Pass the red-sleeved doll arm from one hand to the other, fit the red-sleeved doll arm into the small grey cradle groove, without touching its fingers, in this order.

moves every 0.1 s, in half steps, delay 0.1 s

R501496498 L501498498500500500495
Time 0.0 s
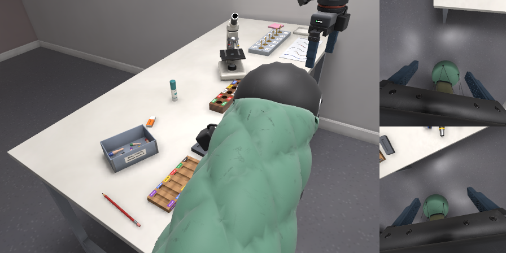C538 R584586429500600500571500571110e709549421 L519596309500600500571500571110e474558193

R501496498 L492502512502500501500
L480508533504502502486
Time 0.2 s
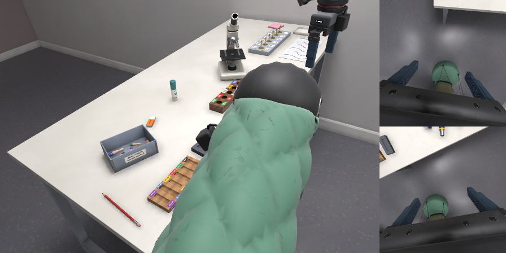C538 R584586429500600500571500571110e709549421 L518596311500600500571500571105e474559193

L465516556508502502500
L453520577512502503491
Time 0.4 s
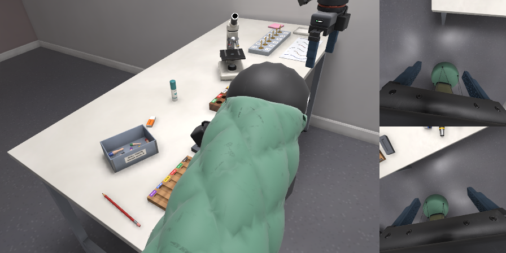C538 R584586429500600500571500571110e709549421 L514598316499600503571499570096e474560197

L446524587514504504500e495518557
L443526593514504504491e496514560
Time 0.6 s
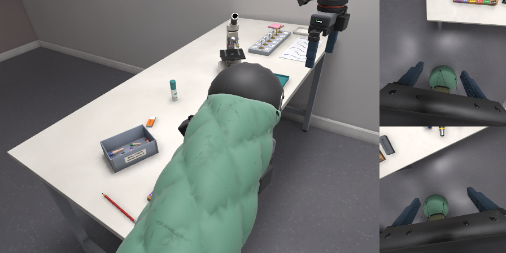C538 R584586429500600500571500571110e709549421 L508601326498600507572496569087e473562202

L442524592514504504500e497520563
L441524594514504504491e498522565
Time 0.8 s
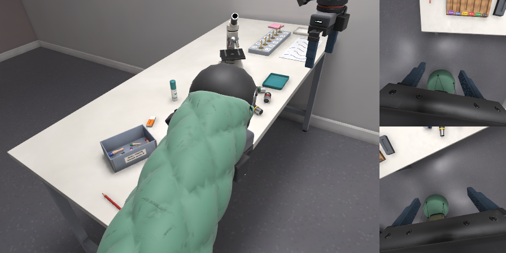C538 R584586429500600500571500571110e709549421 L502604336497599511573494568078e473563208

L442524592515504505500e500524566
L443524593514504507491e501524564
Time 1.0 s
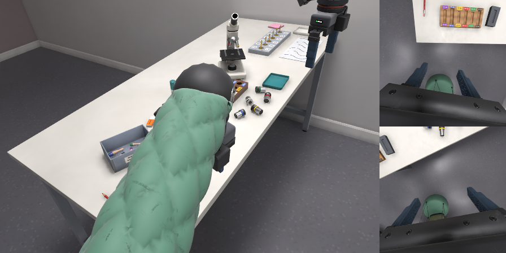C538 R584586429500600500571500571110e709549421 L496607346496599516574492566069e473565214

L443526593514504507500e503528570
L441524594514502504490e505526573
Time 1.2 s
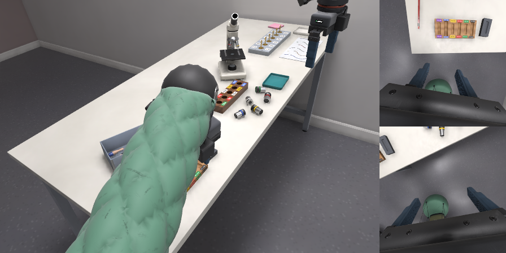C538 R584586429500600500571500571110e709549421 L490610356495598520576491565060e473567220

L441524594514502504500e507528574
L443524593515504505491e509526570
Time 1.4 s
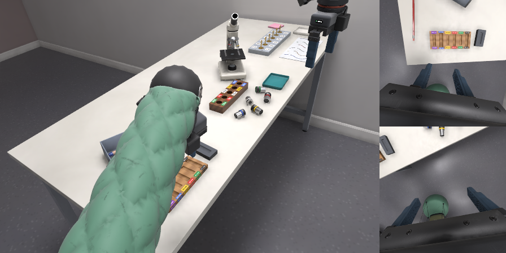C538 R584586429500600500571500571110e709549421 L483613367494597525576489564050e473569227

L442524590515504505500
L442522592515504505491
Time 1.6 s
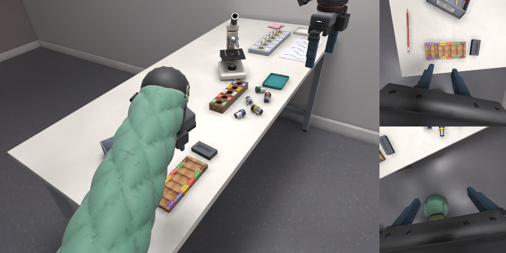C538 R584586429500600500571500571110e709549421 L477616377493595529577487562041e474571234

L442524592515504505500
L441524594515504505491e521534587
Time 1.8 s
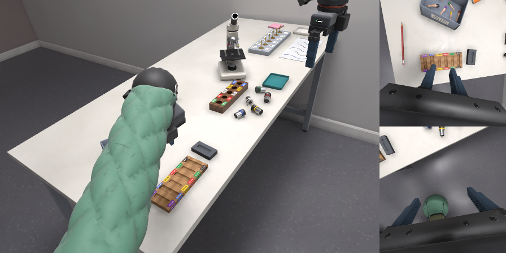C538 R584586429500600500571500571110e709549421 L471619387492594534579485560032e476575241

L442524592514502504500e526528585
L443520593515502505491e530532591
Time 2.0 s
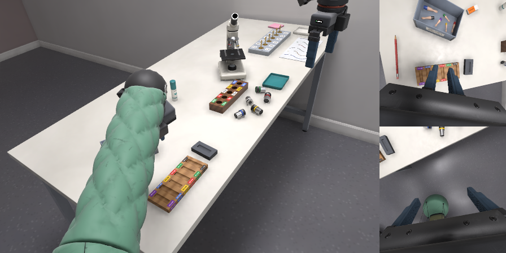C538 R584586429500600500571500571110e709549421 L464622397492592538579483558023e478577249

L442522592514504507500e536538594
L441522594514504507486e543538602
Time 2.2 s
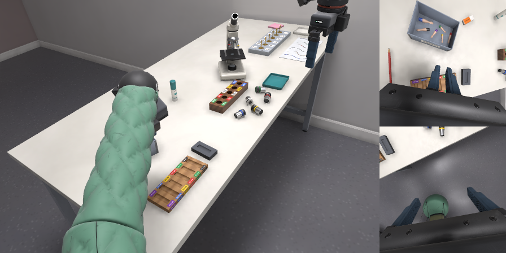C538 R584586429500600500571500571110e709549421 L458624407491590543581482556014e481580257

Re482504505 L443524593515504505500e551542608
L444524591515502505500e558542616
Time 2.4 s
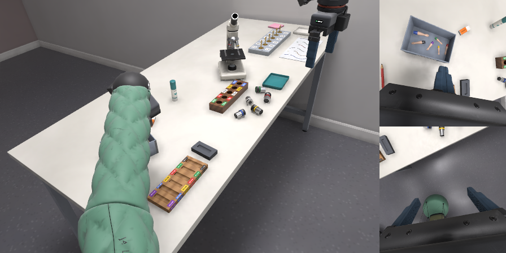C538 R584586429500600500571500571110e709549421 L452627417490588547582480554000e485583267

L453534582514502504500e566546615
L467544571509502504500e574546612
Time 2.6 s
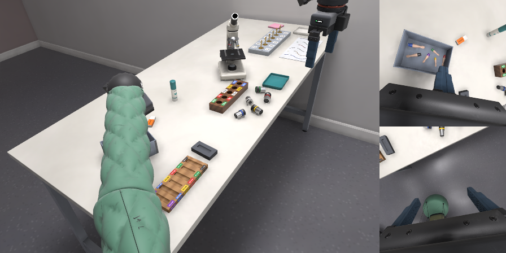C538 R584586429500600500571500571110e709549421 L446631427490585551583479552000e491586277

L483550551507500503500
L495546533
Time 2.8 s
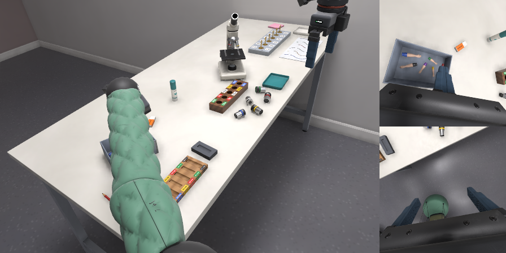C538 R584586429500600500571500571110e709549421 L444637433490584553583478551000e496590284

L500532513
L503508504
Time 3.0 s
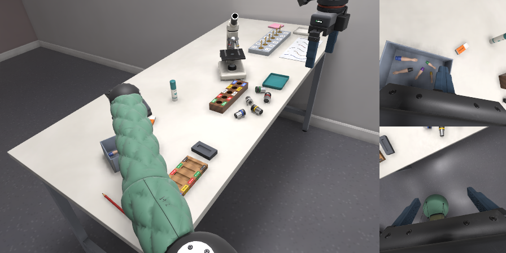C538 R584586429500600500571500571110e709549421 L444641435489584553583478551000e498592287

R500496496
hold
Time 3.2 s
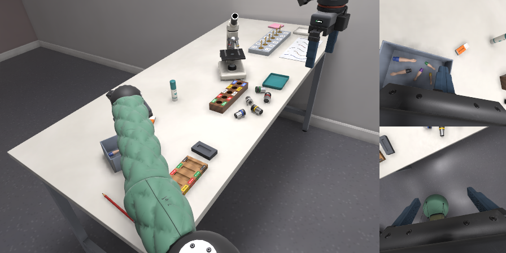C538 R584586429500600500571500571110e709549421 L444642436489584554583478551000e498593287

hold
L505514498
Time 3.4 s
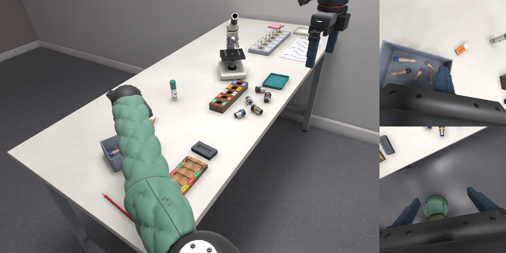C538 R584586429500600500571500571110e709549421 L444642436489584554583478551000e498593287

L513542500
L517556501
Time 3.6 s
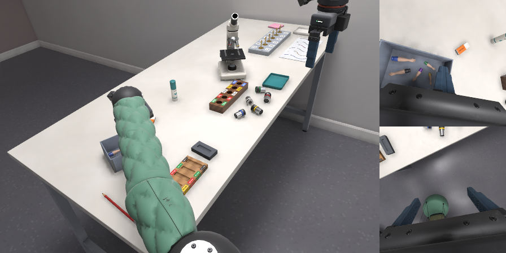C538 R584586429500600500571500571110e709549421 L445646436489584553583478551000e498595288

L514546502
R502496496 L511530501
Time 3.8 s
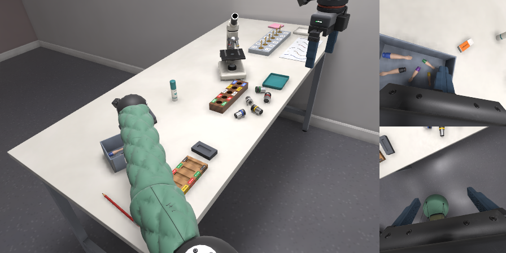C538 R584586429500600500571500571110e709549421 L446652437489584554583478551000e499598288

L508518497
L506510496
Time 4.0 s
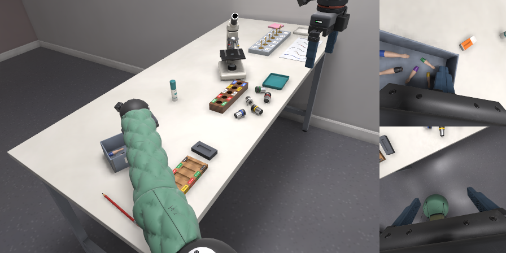C538 R584586429500600500571500571110e709549421 L447655437489584553583478552000e499600288

L504506497e528506535
L500504496e528506535
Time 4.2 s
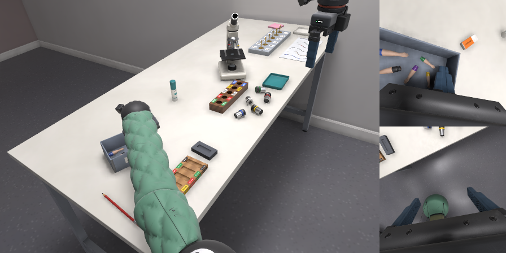C538 R584586429500600500571500571110e709549421 L447656437489584554583478551000e499600288

L494502493
L492502489
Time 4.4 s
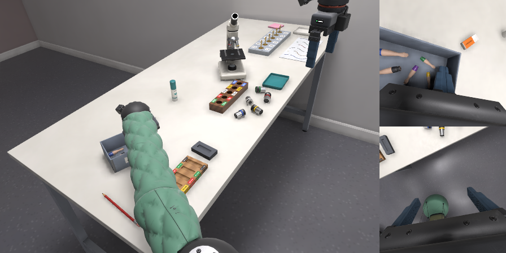C538 R584586429500600500571500571110e709549421 L447656437489584554583478551000e500599288

L488502488
L492496489
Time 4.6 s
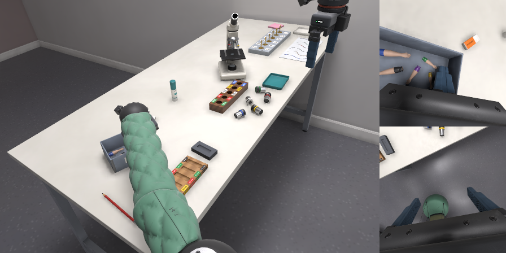C538 R584586429500600500571500571110e709549421 L446656436489584554583478551000e499600288

L496486494
L505482498
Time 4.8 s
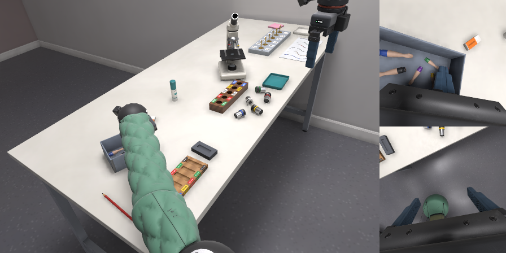C538 R584586429500600500571500571110e709549421 L445656436489584554583478551000e499600288

L516484503
L516496503
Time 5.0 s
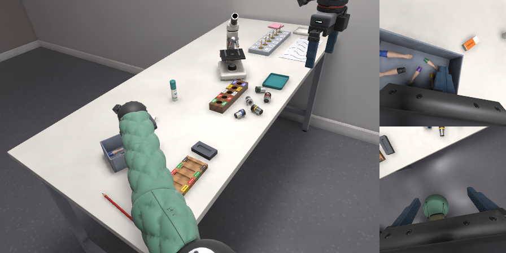C538 R584586429500600500571500571110e710549421 L446655437489584554583478551000e499599288

L511506501
L502508496498500504500
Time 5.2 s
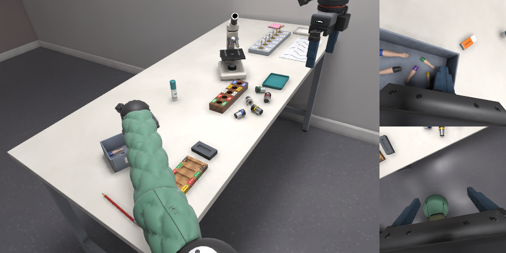C538 R584586429500600500571500571110e709549421 L447656437489584554583478552000e499599288

L494500493494500508500
L493500492493500510500
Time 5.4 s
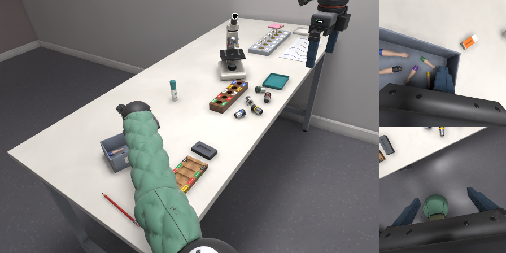C538 R584586429500600500571500571110e709549421 L447656437486584552583481552000e500599289

L493500492493500510500
L492500489494500513500
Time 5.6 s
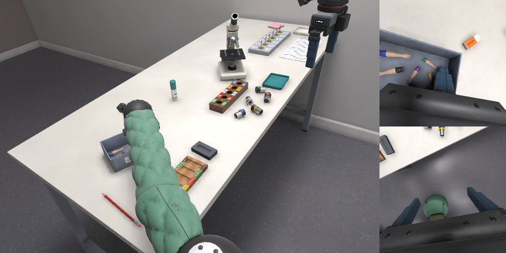C538 R584586429500600500571500571110e709549421 L446656436483585550584486552000e500598289

L492500489494500513500
L493494490494500508500
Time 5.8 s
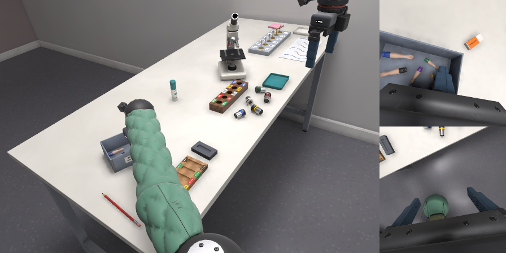C538 R584586429500600500571500571110e709549421 L445656436479585548585491552000e500597289

L500486496496500503513
L503474499501500498500
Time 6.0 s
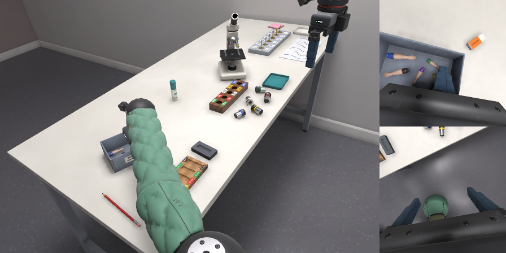C538 R584586429500600500571500571110e709549421 L444655436478586547585493552000e500596290

L502464501505500494500
L502470501506500492500
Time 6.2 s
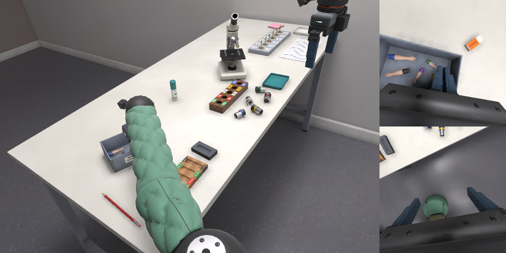C538 R584586429500600500571500571110e709549421 L445652436480586548585490552013e500595290

R500496496 L501484498
hold
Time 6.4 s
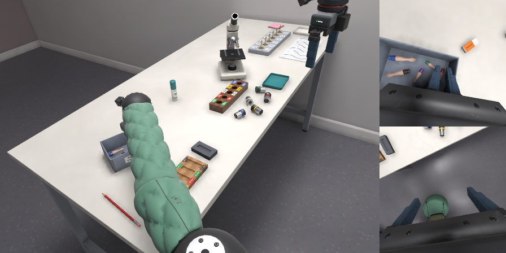C538 R584586429500600500571500571110e709549421 L445651436482585549584488552013e500595290

hold
hold
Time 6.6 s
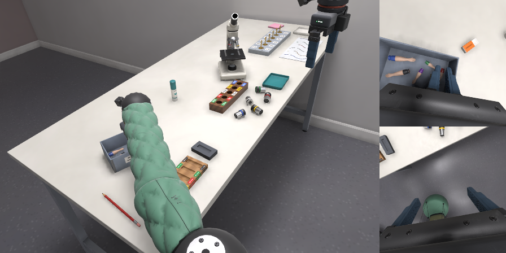C538 R584586429500600500571500571110e709549421 L444651437482585549584488552013e500595290

L502494496
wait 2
L503498495
L507508490502506496500
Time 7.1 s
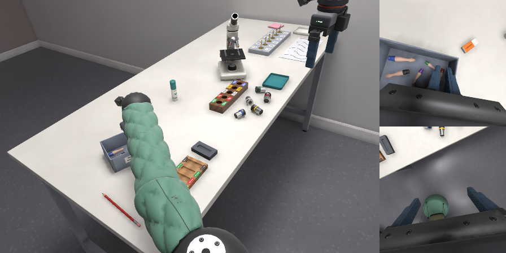C538 R584586429500600500571500571110e709549421 L445651437482585549584488552013e500595290

L512520488504512495500
L510522489504510495500
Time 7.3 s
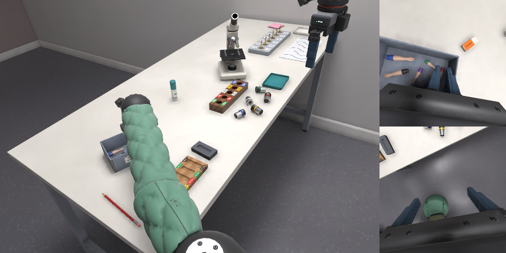C538 R584586429500600500571500571110e709549421 L445653436486585551586486548013e499598288

L509518495
L505510498e527508532
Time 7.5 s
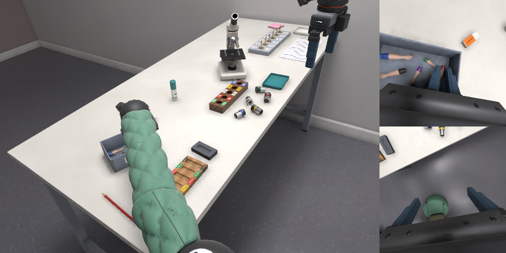C538 R584586429500600500571500571110e709549421 L446656436488585552587484547013e499600288

L504506497e527508532
L502498496
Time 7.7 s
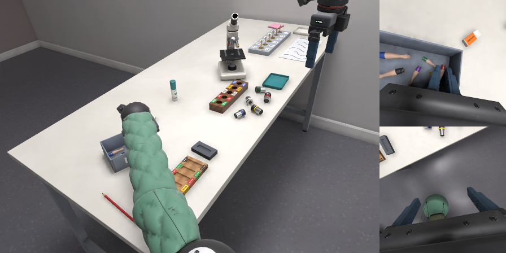C538 R584586429500600500571500571110e709549421 L446657436487585552587484547013e499599288

L503502495
hold
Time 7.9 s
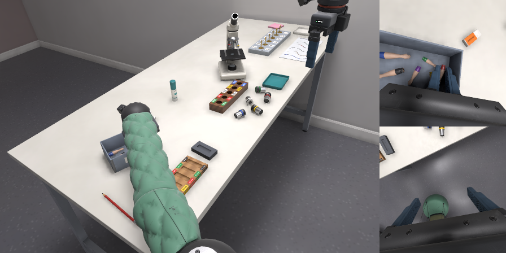C538 R584586429500600500571500571110e709549421 L447657436488585552587484547013e499599288

L502496496
L502494496500500500497
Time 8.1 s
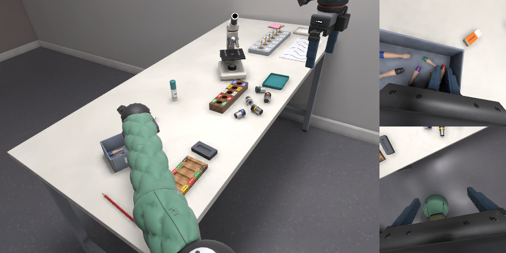C538 R584586429500600500571500571110e709549421 L446658436488585552587484547013e499599288

hold
hold
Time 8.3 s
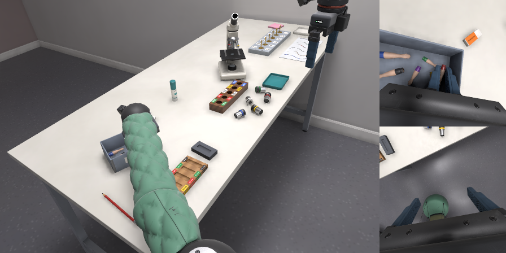C538 R584586429500600500571500571110e709549421 L446657436488585552587484547010e499599288

L502494496500500500497
hold
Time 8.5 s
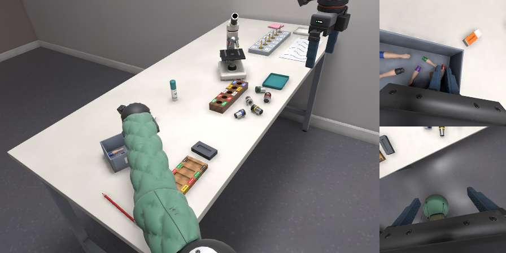C538 R584586429500600500571500571110e709549421 L446657436488585551587484547009e499599288

hold
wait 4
L502492492
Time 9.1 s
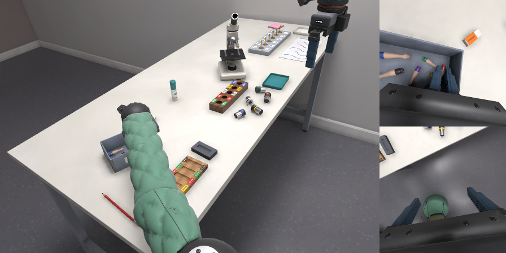C538 R584586429500600500571500571110e709549421 L446657436488585551587484547009e499599288

hold
hold
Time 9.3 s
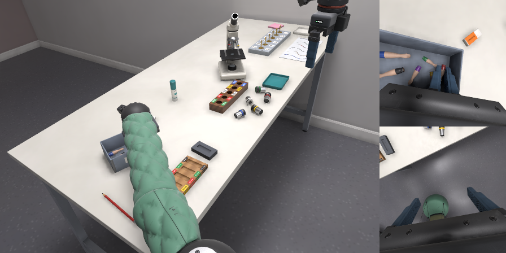C538 R584586429500600500571500571110e709549421 L446657435488585551587484547009e499599288

hold
R497498496500500500496 L502494496
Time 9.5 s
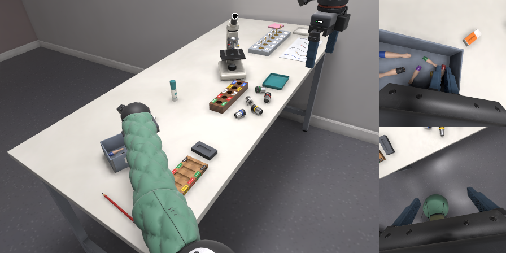C538 R584586429500600500571500571110e709549421 L446657435488585551587484547009e499599288

R484504497496500505500 L502488496
R469510496489502508490 L499476493
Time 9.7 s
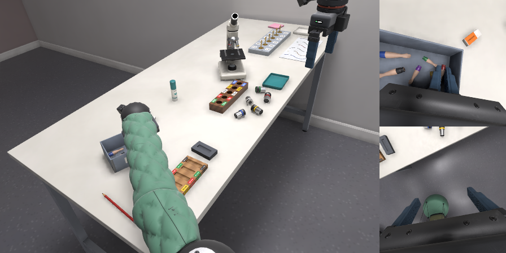C538 R582587429499600498571502571106e709550421 L447656435488585551587484547009e499599288

R457518498486502511500 L495456491
R446524497484502515492e457522511 L492436489
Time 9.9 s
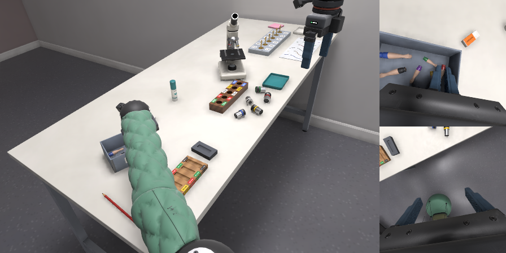C538 R578589429495600493571509570100e706552422 L446652435488585552587484547009e498597287

R442524497482502516500 L488424488
R438526495479502517493 L487420485
